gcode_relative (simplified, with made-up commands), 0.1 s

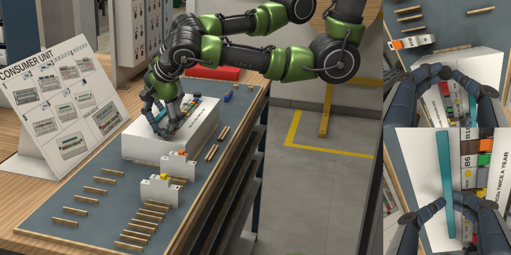R 566 143 984, -1 0 -100, -100 9 1, 9, tips 0 -10 143, 12 16 146, -12 16 146. L 532 296 989, 0 0 -100, 94 -35 0, 15, tips 0 16 144, 12 -17 146, -12 -17 146. Base. Camera 214 1382 1509, 20 -89 -41, -97 -22 1

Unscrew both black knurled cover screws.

T1 G91 G1 X0.1 Y0.0 Z1.7 A0.0 B0.0 C0.0 S0.0
T2 G91 G1 X0.0 Y0.3 Z1.5 A0.0 B0.0 C0.0 S0.1
T2 M100 (thumb) 0.0 2.9 1.0
T2 M100 (index) 0.0 -2.5 1.0
T2 M100 (middle) 0.0 -2.5 1.0
